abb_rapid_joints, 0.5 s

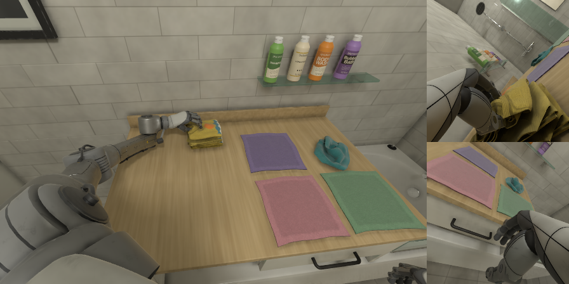R joints 2 58 -29 135 31 -63 31, 461 -276 905, 0 0 -100, 91 42 0, 54, tips 13 16 134, 25 86 135, 6 86 135, -11 87 131. L joints 20 56 -29 49 -13 49 55, 677 555 925, 65 -28 -71, -52 52 -68, 19, tips 16 -33 134, 25 -69 135, 6 -68 136, -12 -68 132. Torso joints 796. Base. Head 35 42. Camera 107 64 1503, 61 42 -67, 57 -82 1
T_ROB_R: MoveAbsJ [1.9,57.9,-29.3,134.9,31.4,-63.1,31.4], vmax, fine, tool0;
T_ROB_R: g_MoveTo 54.1;
T_ROB_R: Set_thumb [12.9,15.7,134.0];
T_ROB_R: Set_index [24.9,86.0,135.4];
T_ROB_R: Set_middle [6.2,85.9,135.2];
T_ROB_R: Set_ring [-11.4,86.5,131.4];
T_ROB_L: MoveAbsJ [19.7,56.5,-28.6,49.5,-12.6,49.2,55.1], vmax, fine, tool0;
T_ROB_L: g_MoveTo 19.2;
T_ROB_L: Set_thumb [15.7,-33.2,134.3];
T_ROB_L: Set_index [24.8,-68.8,135.5];
T_ROB_L: Set_middle [6.2,-68.3,135.5];
T_ROB_L: Set_ring [-11.6,-68.3,131.7];
Set_torso [795.7];
Set_base [0.0,0.0,0.0];
Set_head [35.1,41.9];

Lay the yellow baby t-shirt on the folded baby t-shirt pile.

T_ROB_R: g_MoveTo 53.9;
T_ROB_R: Set_thumb [12.4,15.7,133.9];
T_ROB_R: Set_index [24.8,85.7,135.4];
T_ROB_R: Set_ring [-11.3,86.2,131.4];
T_ROB_L: MoveAbsJ [19.6,56.5,-28.2,49.8,-12.4,49.2,55.2], vmax, fine, tool0;
T_ROB_L: g_MoveTo 34.7;
T_ROB_L: Set_thumb [14.0,-21.1,134.1];
T_ROB_L: Set_index [24.8,-74.3,135.5];
T_ROB_L: Set_middle [6.2,-75.0,135.5];
T_ROB_L: Set_ring [-11.6,-75.0,131.8];
Set_base [0.0,-0.1,0.0];
